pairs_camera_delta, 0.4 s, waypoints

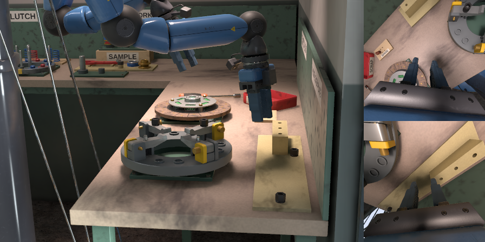R 202 -15 1468, 14 97 18, 66 -23 72, 32. L 16 -160 1653, 42 90 11, -80 42 -43, 30. Base. Camera 511, -2 -96 -28

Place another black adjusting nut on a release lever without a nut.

R: position x=+82 y=+34 z=+3 rotation rx=-2.0 ry=-4.7 rz=-3.8 | L: position x=+0 y=+0 z=+0 rotation rx=-0.1 ry=+0.0 rz=+0.0 | base forward=+0 left=+0 turn_left=+0.0
